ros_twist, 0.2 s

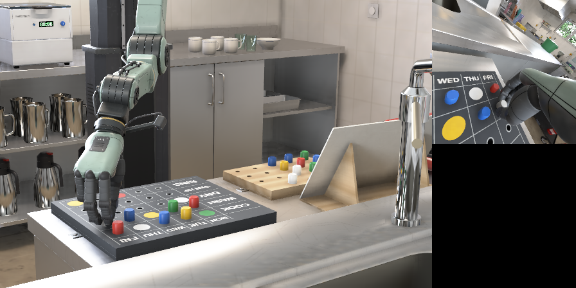R 604 -435 22, 3 -1 -100, 64 -77 3, 13, tips 19 40 148, 31 72 150, 8 72 149, -14 52 68. Camera 1855 -1032 511, -80 55 -24, 57 82 1

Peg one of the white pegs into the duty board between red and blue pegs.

twist: {linear: {x: 0.000, y: -0.001, z: 0.008}, angular: {x: 0.00, y: 0.00, z: 0.00}}
gripper: {position: 0.014}
thumb: {thumb_x: -0.003, thumb_y: -0.016, thumb_z: 0.003}
index: {index_x: 0.002, index_y: 0.011, index_z: 0.002}
middle: {middle_x: 0.000, middle_y: 0.010, middle_z: 0.002}
ring: {ring_x: 0.000, ring_y: 0.000, ring_z: 0.000}
